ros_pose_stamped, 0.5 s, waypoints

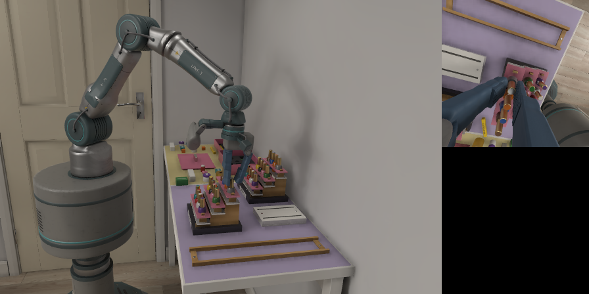R 318 -496 933, -4 1 -100, -93 37 4, 17. Base. Camera -228 -1253 1305, 54 80 -28, 83 -55 3
pose: {position: {x: 0.3178, y: -0.4963, z: 0.9328}, orientation: {x: 0.560, y: -0.828, z: -0.016, w: 0.013}}
gripper: {position: 0.0167}
base: {forward: 0.0000, left: 0.0000, turn_left: 0.000}

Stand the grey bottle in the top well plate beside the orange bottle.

pose: {position: {x: 0.3166, y: -0.4960, z: 0.9640}, orientation: {x: 0.560, y: -0.828, z: -0.015, w: 0.013}}
base: {forward: 0.0000, left: 0.0003, turn_left: 0.000}
